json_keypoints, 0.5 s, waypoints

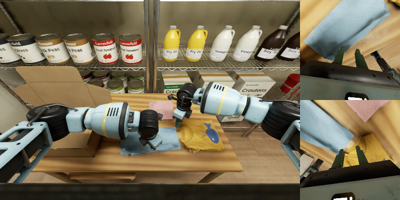R 483 -162 899, -6 0 -100, 80 -60 -4, 36. L 367 2 892, 11 -1 -99, -72 -69 -7, 33. Base. Head 0 44. Camera 106 0 1438, 72 0 -69, 0 -100 0
{"right": {"points": [490.2, -161.5, 1019.2, 460.9, -145.3, 900.6, 505.9, -178.9, 898.2]}, "left": {"points": [353.6, 3.5, 1011.4, 348.0, -15.9, 890.2, 386.0, 20.2, 894.1]}, "base": [0.0, 0.0, 0.000], "head": [0.001, 0.768]}

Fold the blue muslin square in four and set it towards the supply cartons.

{"right": {"points": [519.4, -153.8, 1007.4, 491.2, -130.5, 890.0, 509.2, -180.8, 887.9]}, "left": {"points": [363.2, -111.1, 1002.3, 376.3, -135.1, 882.9, 389.1, -87.2, 884.9]}}
